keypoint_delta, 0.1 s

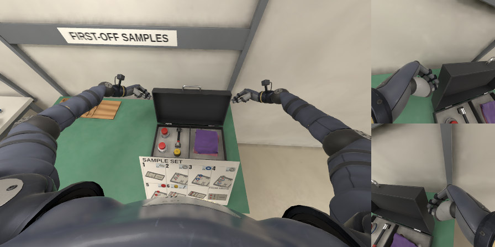R 294 564 525, -75 66 -5, 5 14 99, 0, tips 15 41 124, 24 50 125, 6 49 125, -10 41 60, -22 41 55. L -228 562 553, 74 66 -13, -5 -14 -99, 0, tips 16 -43 123, 24 -53 125, 5 -49 124, -10 -41 61, -22 -41 55. Base. Head 6 57. Camera 1638, 0 84 54, 100 0 0

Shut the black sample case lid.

R495499499t500503500i500499500m500498499r500500500l500500500 L505498498t499499500i500501500m500499500r500500500l501500499 B500500500 E501500
